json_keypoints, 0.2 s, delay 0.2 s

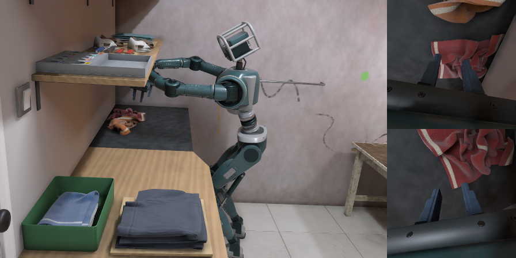R 642 -118 958, 18 1 -98, 98 4 18, 36. L 634 55 961, 19 -20 -96, 98 6 18, 36. Base. Camera -141 2184 1516, 18 -93 -31, -98 -21 6
{"right": {"points": [619.8, -119.4, 1076.1, 614.3, -118.8, 952.9, 669.7, -116.6, 963.4]}, "left": {"points": [611.1, 78.9, 1076.4, 661.7, 56.8, 966.2, 606.4, 53.7, 955.9]}, "base": [0.0, 0.0, 0.000]}

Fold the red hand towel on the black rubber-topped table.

{"right": {"points": [643.1, -158.0, 1012.6, 630.6, -156.1, 890.0, 686.2, -150.4, 897.3]}, "left": {"points": [605.5, 16.4, 1013.2, 650.8, 10.0, 898.7, 596.0, -0.9, 891.5]}, "base": [0.1, -0.2, 0.000]}
